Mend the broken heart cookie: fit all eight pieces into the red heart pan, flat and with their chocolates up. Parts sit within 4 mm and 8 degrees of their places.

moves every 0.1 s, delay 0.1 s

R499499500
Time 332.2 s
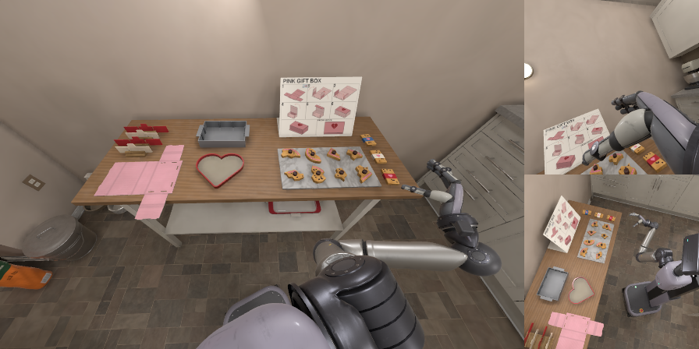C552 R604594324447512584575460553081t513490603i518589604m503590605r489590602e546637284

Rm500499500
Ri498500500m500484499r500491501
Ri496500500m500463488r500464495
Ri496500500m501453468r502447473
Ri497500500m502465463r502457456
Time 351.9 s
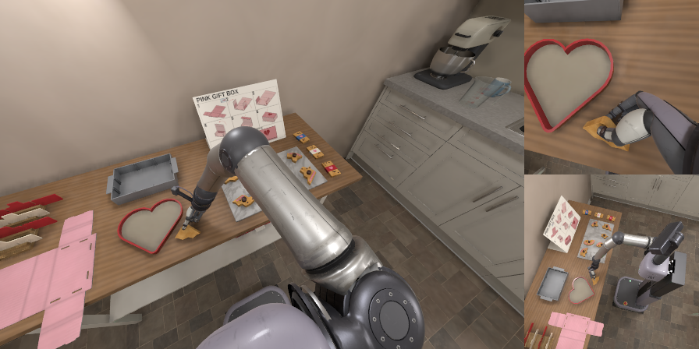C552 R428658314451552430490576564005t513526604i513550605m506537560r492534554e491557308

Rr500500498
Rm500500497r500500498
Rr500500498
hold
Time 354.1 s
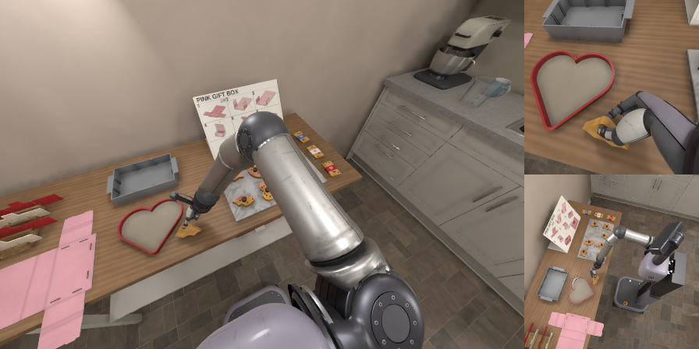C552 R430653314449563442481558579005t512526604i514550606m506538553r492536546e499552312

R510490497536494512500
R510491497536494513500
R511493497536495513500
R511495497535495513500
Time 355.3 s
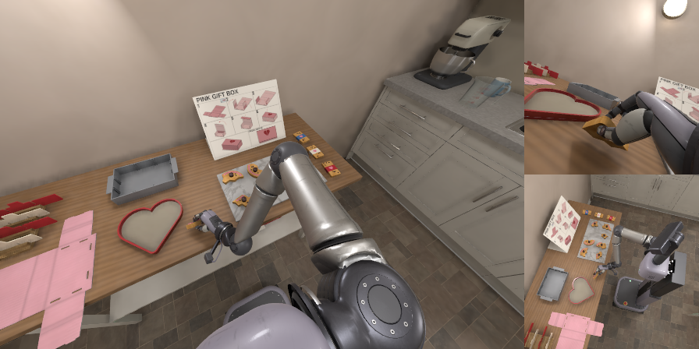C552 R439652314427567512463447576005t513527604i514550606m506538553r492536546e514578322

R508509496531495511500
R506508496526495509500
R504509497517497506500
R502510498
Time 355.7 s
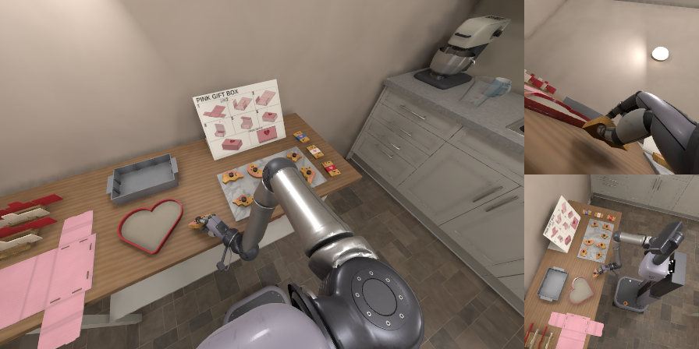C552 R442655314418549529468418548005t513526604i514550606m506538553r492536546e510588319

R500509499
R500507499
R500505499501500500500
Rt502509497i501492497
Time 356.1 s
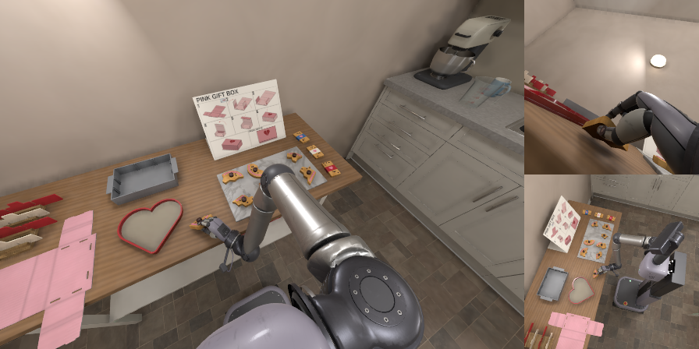C552 R442657314417546530469415544005t513526604i514550606m506538553r492536546e508593318

Rt500503499i500497499
Rt500499500i500501500
Rt499498500i500502500
Rt500497500i500503500
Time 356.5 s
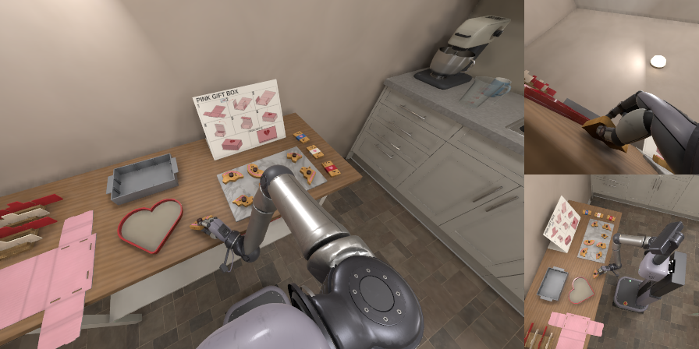C552 R442658314416546530469415543007t513525604i513552606m506538553r492536546e508593318

Rt500496500i500504500
Rt500496500i500505500m500498503r500499504
Rm500498506r500498506
Ri499502500m500499506r500498507
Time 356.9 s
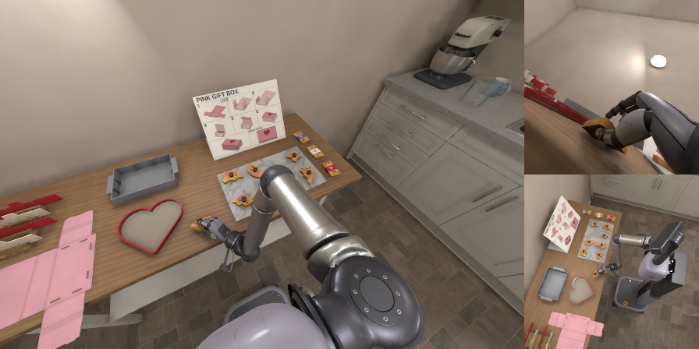C552 R442658314417546530469415543013t513521605i513555606m506537554r492535547e508593318

Rm499500505
Rm499501504r500500503
Rm500500502
Rt500499500i500501500m500501502
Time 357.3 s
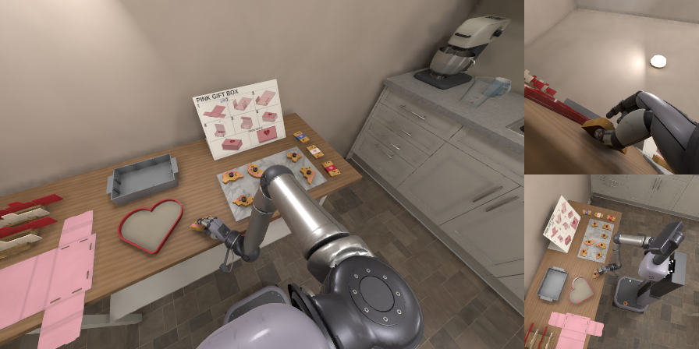C552 R442658314417546530469415543015t513520604i513558606m505536561r492534555e508593318

R503499498
R505499498t500498500i500502500
R508499497
R509499496t500498500
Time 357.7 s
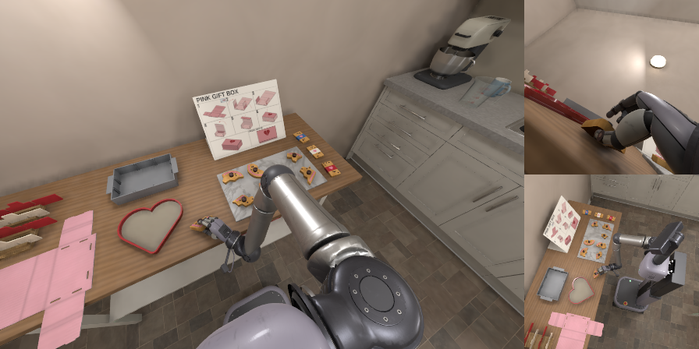C552 R443658313417546531469415543017t513518604i513559606m505537562r492534555e509593318

R510499495
R511498495
R512497494
R513496494t500501500
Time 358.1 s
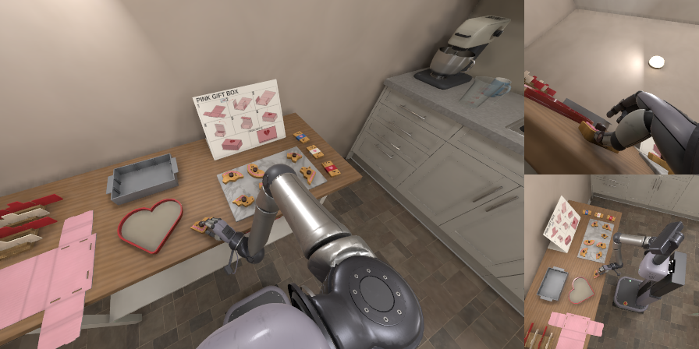C552 R447658312417546530469415543019t513517604i513560606m505537562r492534555e510593318

R511494495
R509493496
hold
R503497498
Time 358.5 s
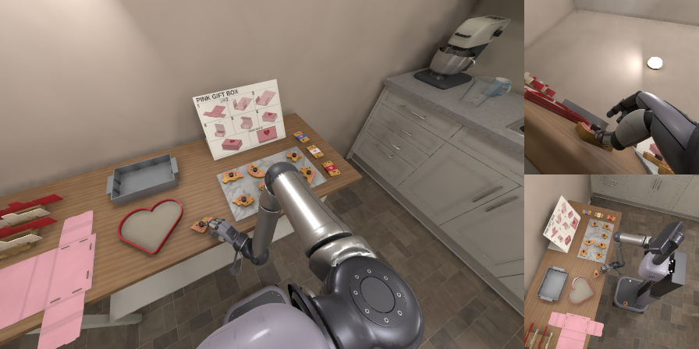C552 R450656311417546531469415543018t513518604i513560606m505537562r492534555e511592319

hold
hold
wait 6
R499496500496501499500t500497500i500504500
R498492502492502498500
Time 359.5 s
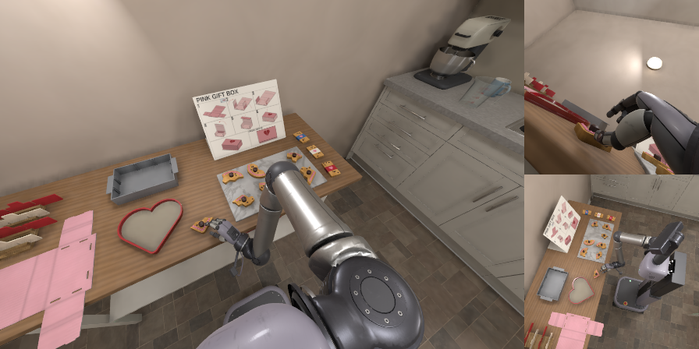C552 R451656311417546531469415543018t513518604i513560606m505537562r492534555e512591319

R495488506486503497500t500497500
R492486509480504496500
R488486514475504495500
R485487518472505494500
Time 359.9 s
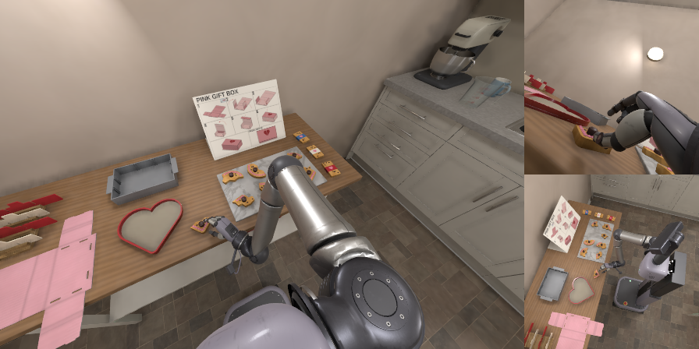C552 R450654312418550528468420551023t513515604i513564606m505537562r492534555e514587321

R483489521471506494500
R482491522470506494500
R481494523469506494500
R481496524469506493500
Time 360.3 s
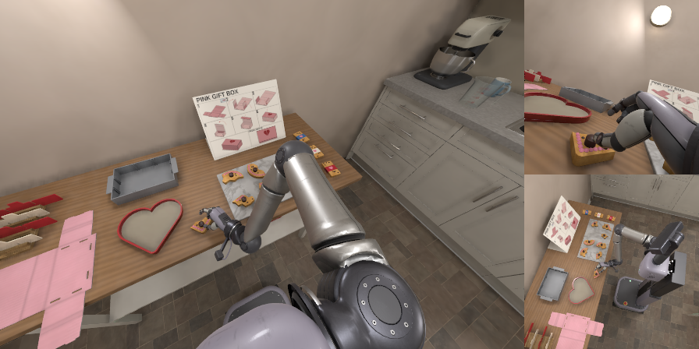C552 R445650318424563514468445577023t513515604i513564606m505537562r492534555e518576323

R482497524469506493500
R482497523470506494500
R484498520473505494500
R486498517478504495500
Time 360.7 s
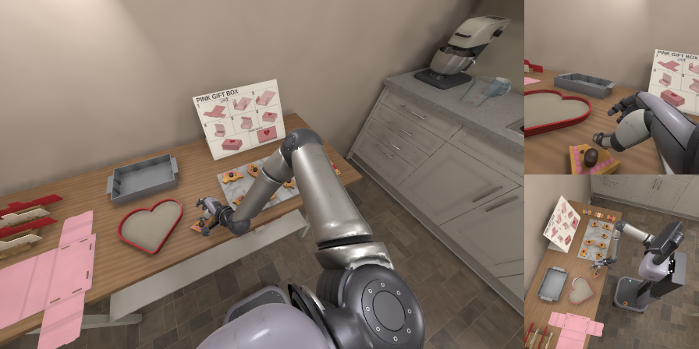C552 R439650325429570496471476593023t513515604i513564606m505537562r492534555e520568323

R490498512484503496500
R493499508489502498500
hold
hold
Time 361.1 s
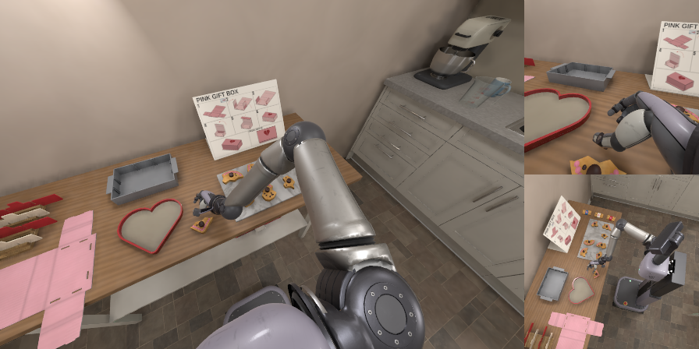C552 R436649330431571483474497596023t513515604i513564606m505537562r492534555e520564323

hold
hold
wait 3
R503501492
R507503484
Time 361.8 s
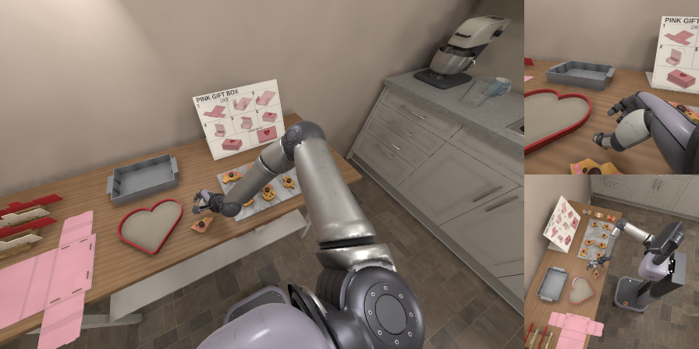C552 R435649330431570482474500597023t513515604i513564606m505537562r492534555e520564323

R513507473500501499500
R516511467
R515516469
R511519476t500504500i500496500
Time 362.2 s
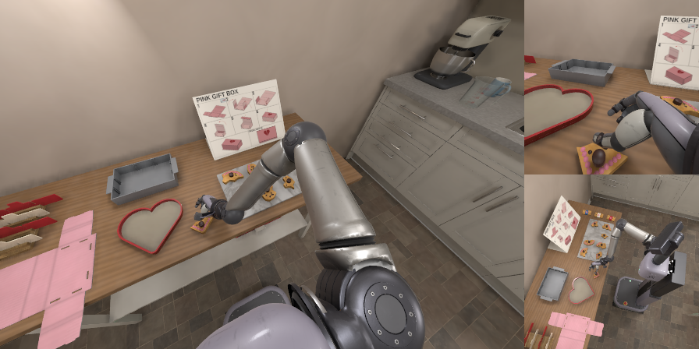C552 R439651324432571482475500597023t513515604i513564606m505537562r492534555e521565323

R506519485t500505499i500494499m500500499
R503517492t500503500i500497500m500499500
R501513496
R500510498t500502500i500496500
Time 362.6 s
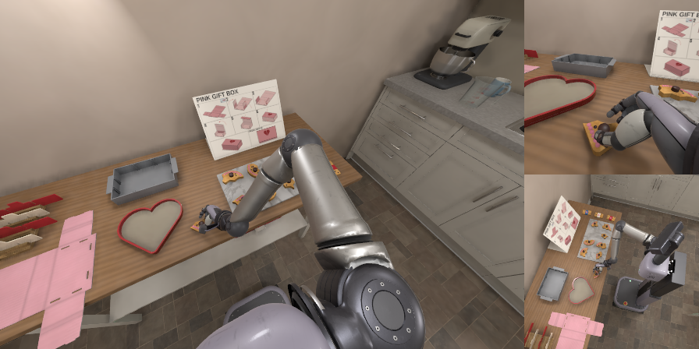C552 R442657318432571483475500597017t513518604i513559605m505537562r492534555e520570323

R499506499t500504500i500494500
R499504499i500494500m500501500
Rt500504500i500494500
Rt500504500i501493500
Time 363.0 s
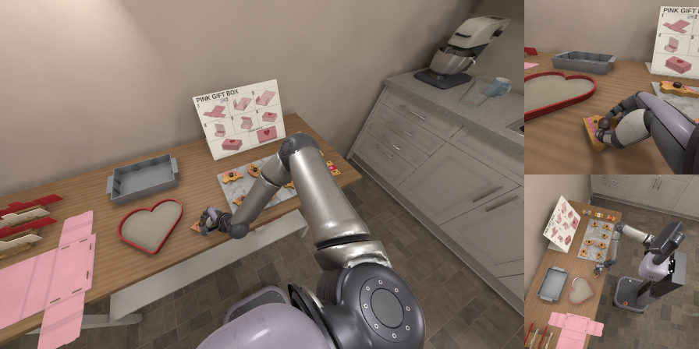C552 R442660318432571483475500597012t513521604i513555606m505536562r492534555e519573323

Ri500499499
Ri501494498
Rt500507498i501490497m500500497r500500498
hold
R500497500t499508498r500500497
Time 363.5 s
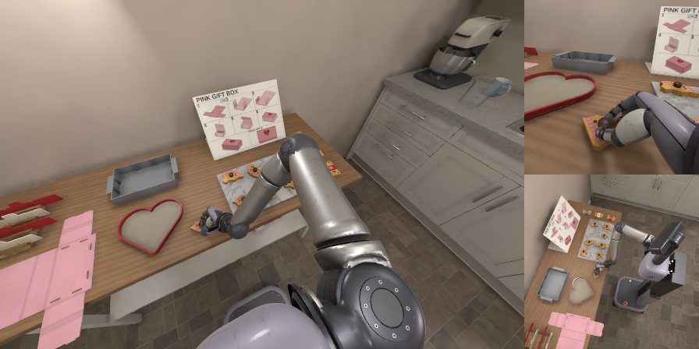C552 R442660318432571483475500597009t514523604i513552606m505537561r492534554e519573323

R500493499m500500497
R500485499t500507498i501493498r500500498
R499478499t501505499i501496499m500500497r500500498
R499472499r500501498
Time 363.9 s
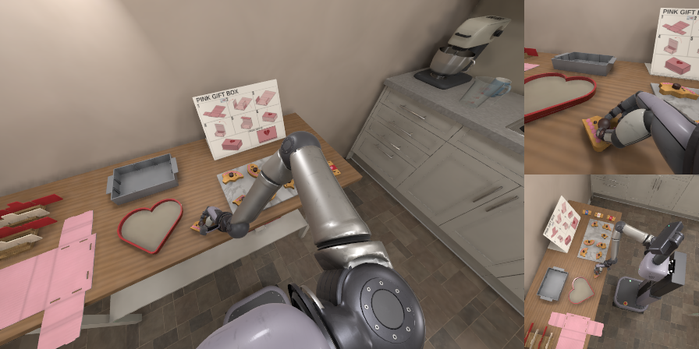C552 R442658318432571482475500597009t512523604i513551606m505537558r492534551e520571323

R500470499
R500474499r500501500
R500481499
R499489499
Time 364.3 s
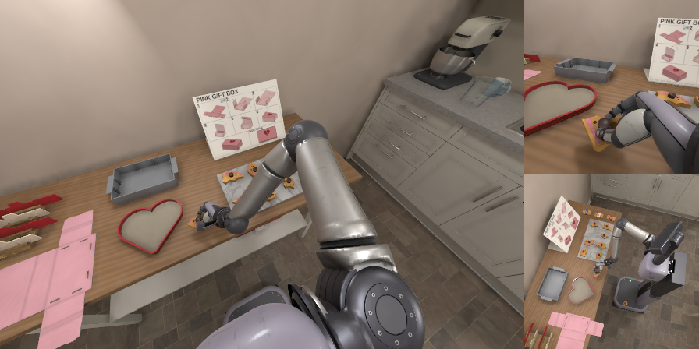C552 R442650318432571483475500597009t513523604i514552606m505537556r492535550e521564323

R499494500
hold
hold
hold
R492497495
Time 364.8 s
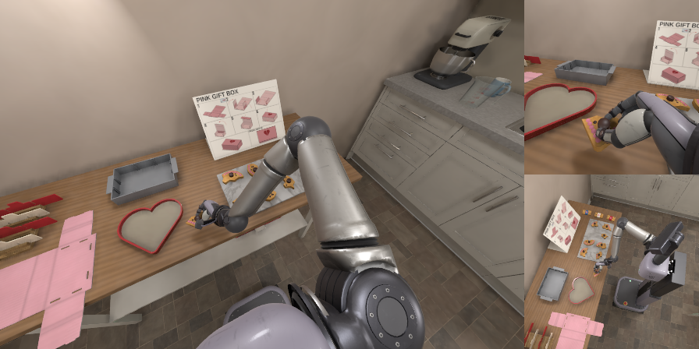C552 R442647318432571483475500597009t513523604i514552606m505537556r492535550e522561322

R483494492
R469491486
R457490482500501500500
R447491477e455502487
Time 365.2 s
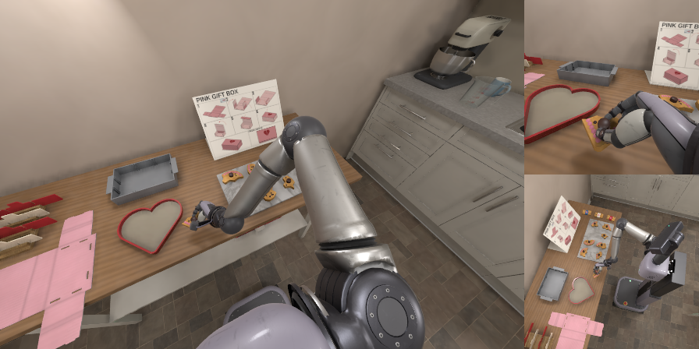C552 R438646316432571482475500597009t513523604i514552606m505537556r492535550e518561321

R440493473
R436497471500502500500
R435501471
R443506474
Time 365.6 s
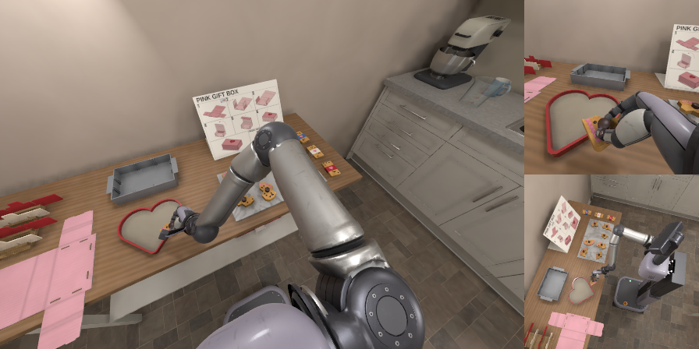C552 R420644309432571483476500597009t513523604i514552606m505537556r492535550e503562317

R454511478500501500500t501506499i500494498
R470512486t501507498
R483512491t502508498i501492498m500500499r500500499
Rt501509498r500501498
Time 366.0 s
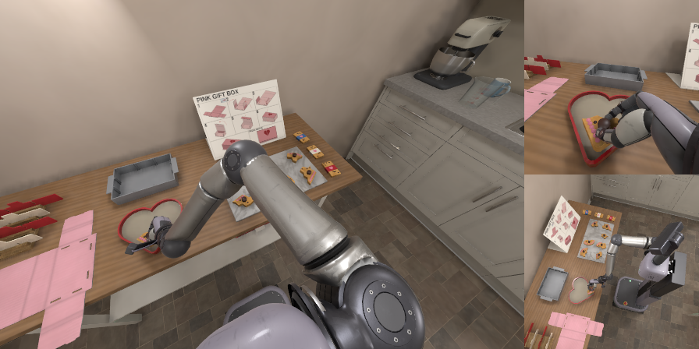C552 R405646303432571484477500597009t513523604i513551606m505537556r492535550e490567309

Rt501506499i501494499
Rt500505499i500495498r499500500
R500500500m500500501r500499501
Rr500499502
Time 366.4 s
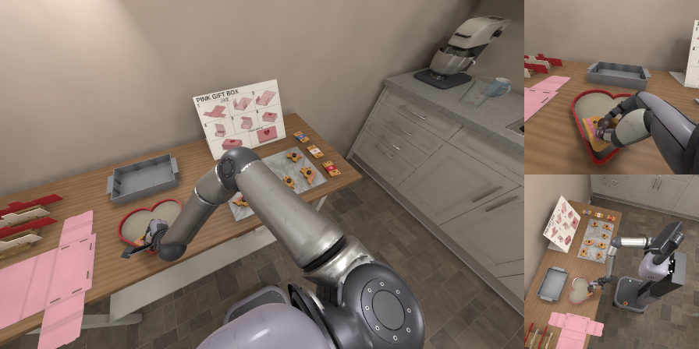C552 R402649301432571484478500597009t514523604i513552606m505537555r492536548e488569308

Ri501495499
hold
hold
R500504501500499500500
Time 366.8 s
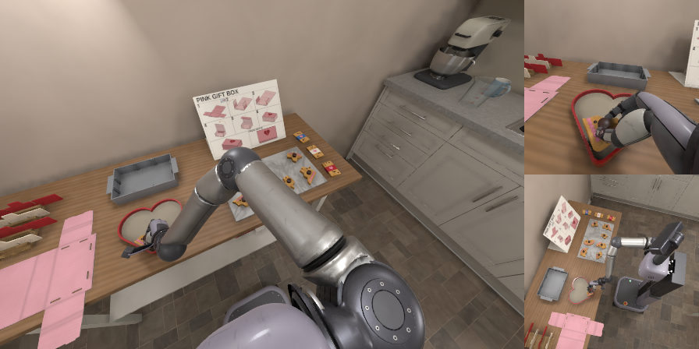C552 R402649301432571484478500597009t513523604i513552606m505537556r492535550e488569308

R499508502500498500500
R499512502
R500513501
R500513499
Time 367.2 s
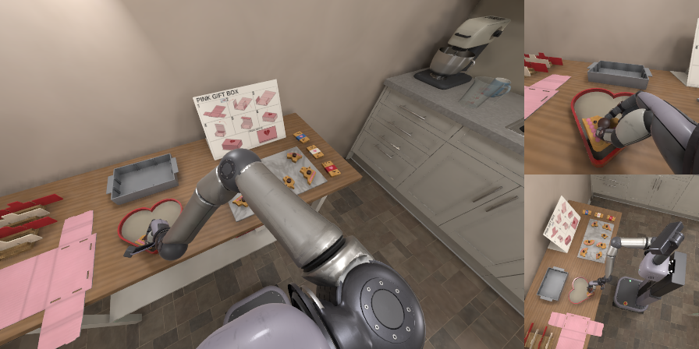C552 R402651302432571483476500597009t513523604i513552606m505537556r492535550e488571308

R500511499
R500508499
R500507499
R501506499
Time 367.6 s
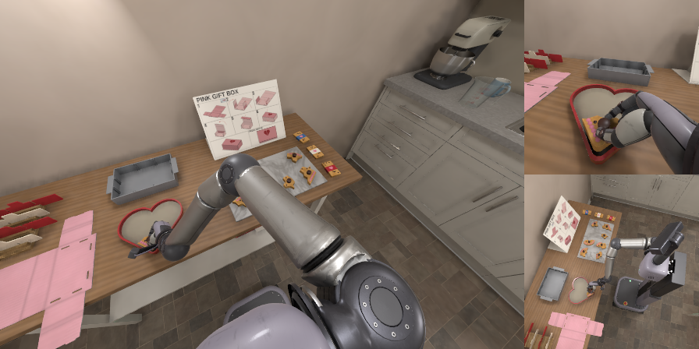C552 R402655302432571483476500597009t513523604i513552606m505537556r492535550e487574308

R501506499
R501506499
R501506498
R501505498
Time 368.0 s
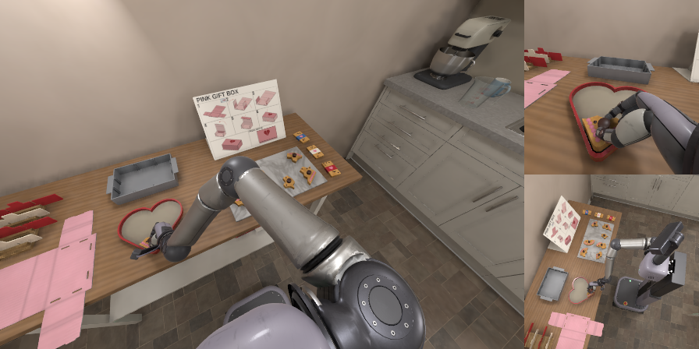C552 R402657302432571483476500597009t513523604i513552606m505537556r492535550e487576308

hold
hold
R500500500
hold
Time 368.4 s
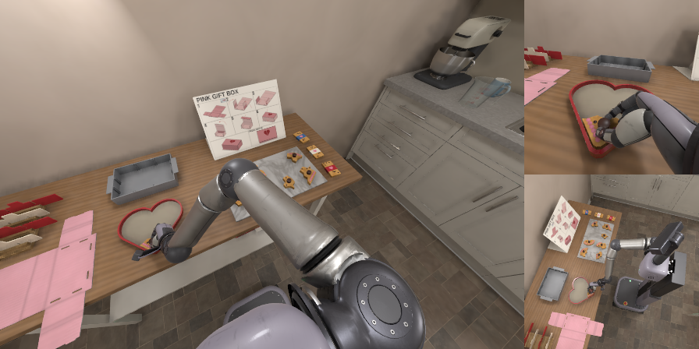C552 R402658302432571483476500597009t513523604i513552606m505537556r492535550e487577308

hold
R500500499t500504499i500496499m500500501
R500501499t500501500i500499500m500500501
Rt500499500i500501500m500500499
Rt500498500i500502500m500500499
R500500499t500497500i500504500
R500498499t500495500i500505500
R500494500t499493500i499510500m500499503r500499502
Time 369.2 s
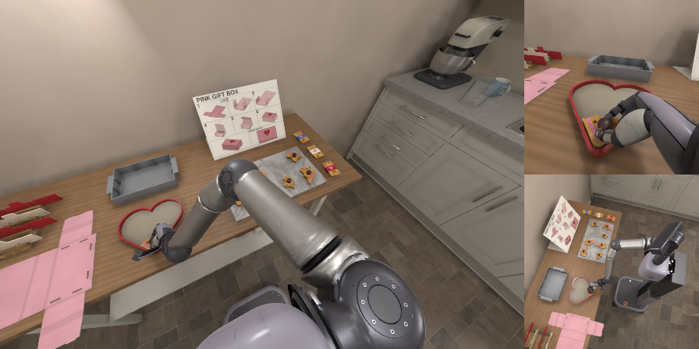C552 R402659302432571483476500597012t514521604i513553606m505537556r492535550e486577308

R500490500i499509499r500499504
R500485500t499499500i499504499m500500505
R501481500t500499500i500503500r500500503
R507476503
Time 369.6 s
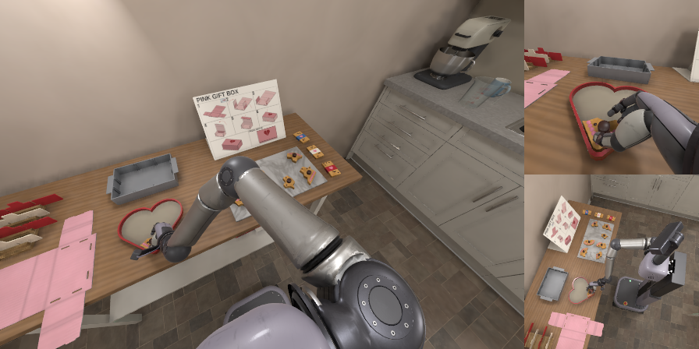C552 R402656302432571483476500597022t513515604i512563605m505536559r492534554e487575308

R515474508500501501500i500501500m500500501
R529475518500503501500m500500501
R541478526500504500500
R553483534500505500500
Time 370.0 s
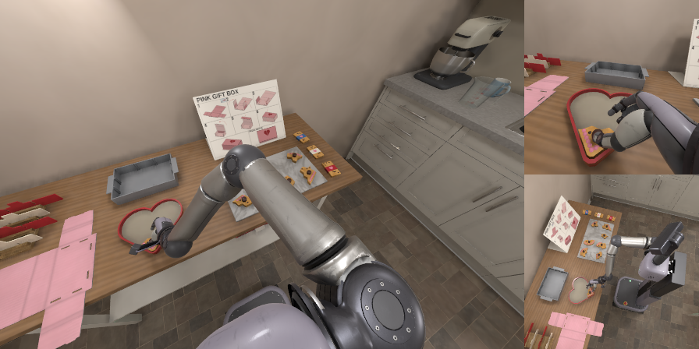C552 R406649304431571484477500597023t513515604i512564605m505536562r492534555e491568311

R560487538500505500500
R565490541500505500500
R566492542500505500500e563487520
R567495542500505500500
